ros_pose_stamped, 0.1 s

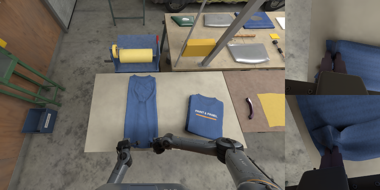R 177 -100 17, 5 0 -100, 100 2 5, 4. L 169 113 17, 0 0 -100, 100 3 0, 9. Base. Head 0 69. Camera 216 0 980, 36 0 -93, 0 -100 0
right_pose: {position: {x: 0.1768, y: -0.1000, z: 0.0171}, orientation: {x: 0.699, y: 0.715, z: 0.015, w: 0.019}}
right_gripper: {position: 0.0039}
left_pose: {position: {x: 0.1692, y: 0.1133, z: 0.0172}, orientation: {x: 0.697, y: 0.717, z: 0.000, w: 0.003}}
left_gripper: {position: 0.0087}
base: {forward: 0.0000, left: 0.0000, turn_left: 0.000}
head: {pan: 0.000, tilt: 1.201}

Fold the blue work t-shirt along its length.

right_pose: {position: {x: 0.1728, y: -0.1010, z: 0.0151}, orientation: {x: 0.699, y: 0.715, z: 0.015, w: 0.019}}
right_gripper: {position: 0.0239}
left_pose: {position: {x: 0.1690, y: 0.1133, z: 0.0152}, orientation: {x: 0.698, y: 0.716, z: 0.001, w: 0.004}}
left_gripper: {position: 0.0065}
base: {forward: 0.0000, left: 0.0002, turn_left: 0.000}
